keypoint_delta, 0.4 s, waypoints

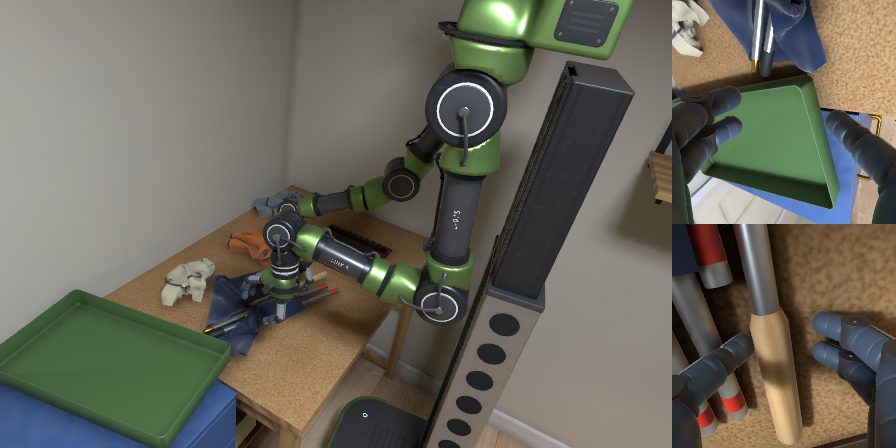R -2 920 1115, 0 100 0, -62 0 79, 40, tips 0 -29 145, 12 28 147, -12 28 147. L -91 745 800, -42 88 24, 64 47 -61, 59, tips 0 39 145, 12 -38 147, -12 -38 147. Base. Camera 939, 7 52 85, 99 -13 0

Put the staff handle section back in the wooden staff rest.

R500500500493500507504499494t500504500i500495500m500495500 L500500500503502497498498502i500499500m500500500 B500500500
